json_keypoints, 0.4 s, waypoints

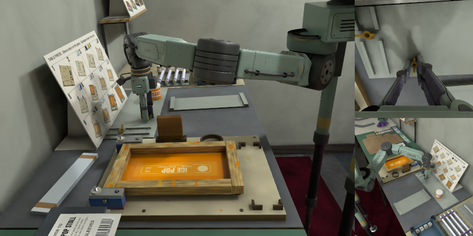R 735 -63 27, 0 0 -100, -5 -100 0, 14. Base. Camera 529 888 454, 9 -90 -42, -100 -7 -7
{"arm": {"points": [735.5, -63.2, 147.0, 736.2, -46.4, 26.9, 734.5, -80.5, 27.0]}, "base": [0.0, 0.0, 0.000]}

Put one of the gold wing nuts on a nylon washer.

{"arm": {"points": [744.0, 64.6, 210.3, 740.4, 77.8, 90.2, 746.6, 50.0, 90.3]}}
